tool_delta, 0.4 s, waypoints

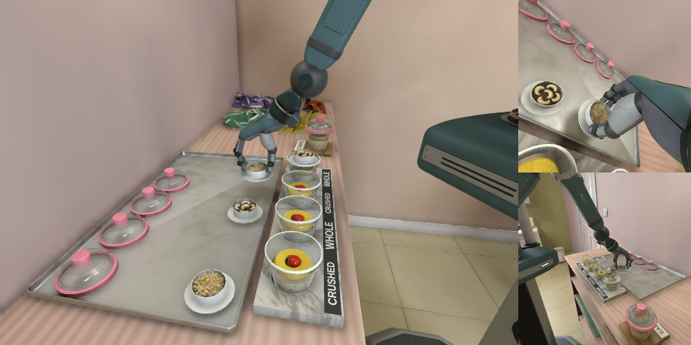R -14 297 605, 0 100 0, -94 0 34, 47, tips 15 15 124, 22 77 126, 4 78 125. Base. Camera 375, -1 46 89, 100 2 0

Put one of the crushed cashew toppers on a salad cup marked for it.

R516437455500500496485t500510499i500493499m500496499 B500500500
